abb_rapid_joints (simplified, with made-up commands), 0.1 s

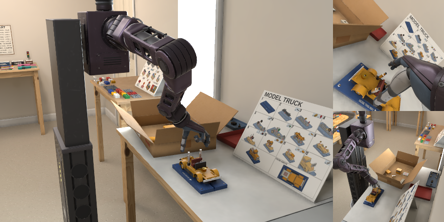R joints 52 82 -120 133 -22 -54 107, 282 -272 112, 6 0 -100, 100 0 6, 81, tips 12 -10 103, 19 89 104, 5 85 106, -9 34 56, -18 33 50. Torso joints 806. Base. Camera -273 -1261 575, 39 88 -28, 91 -41 -1
MoveAbsJ [52.0,82.0,-119.8,133.3,-22.3,-53.7,107.4], v10, fine, tool0;
g_MoveTo 80.6;
Set_thumb [12.4,-10.0,103.3];
Set_index [19.0,89.1,104.3];
Set_middle [5.1,85.3,105.8];
Set_ring [-8.6,34.2,55.5];
Set_little [-18.2,32.9,50.0];
Set_torso [806.2];
Set_base [0.0,0.0,0.0];

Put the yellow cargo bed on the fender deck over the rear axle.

Set_thumb [12.5,-10.1,103.1];
Set_index [19.2,89.1,104.7];
Set_middle [5.5,89.4,105.4];
Set_ring [-8.7,34.1,54.9];
Set_little [-17.4,33.1,50.1];
Set_base [-0.2,0.0,0.0];
